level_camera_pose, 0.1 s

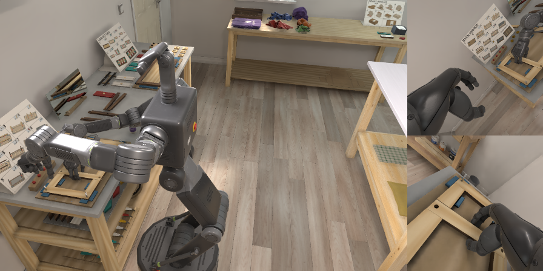R -605 1091 1068, -1 100 -1, -17 -1 -99, 37, tips 15 21 124, 23 73 125, 6 73 125, -9 39 64, -21 39 57. L -546 758 749, 0 100 0, 88 0 -48, 46, tips 15 -16 124, 24 -77 125, 6 -77 125, -10 -40 66, -22 -39 60. Base. Camera 1119, 1 62 79, 100 -1 0
R349773517499600499483499401037t500500500i500500500m500500500r500500500l500500500 L363689437500600500588500452046t500500500i500500500m500500500r500500500l500500500 B500500500

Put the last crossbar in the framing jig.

R349771517499600499483499401037m500499500r499501501l500500501 Li500501500l500500499
